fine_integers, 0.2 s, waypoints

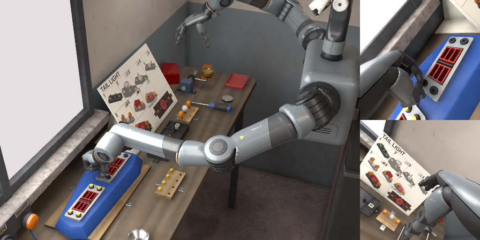R 561 -232 359, 0 0 -100, 100 0 0, 96, tips 17 -13 122, 29 106 123, 6 107 125, -18 107 121. L 753 290 71, 3 -3 -100, -84 55 -5, 0, tips 17 -39 107, 24 -50 109, 6 -44 68, -13 -41 61. Base. Camera 129 1464 1181, 23 -80 -56, -96 -28 1
56121,-23159,35944,-22217,-22208,9,9600,1684,-1273,12193,2906,10597,12349,560,10700,12461,-1797,10680,12108,75299,29049,7143,-14892,27477,-694,0,1706,-3852,10709,2416,-4969,10866,560,-4367,6828,-1332,-4122,6055,0,0,0

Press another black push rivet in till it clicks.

56096,-23148,35953,-22215,-22210,6,9600,1682,-1267,12194,2905,10594,12350,560,10697,12462,-1797,10676,12109,75218,29022,6422,-14888,27456,-680,0,1787,-4000,10657,2415,-4830,10791,560,-4369,6835,-1334,-4123,6094,3,0,-6
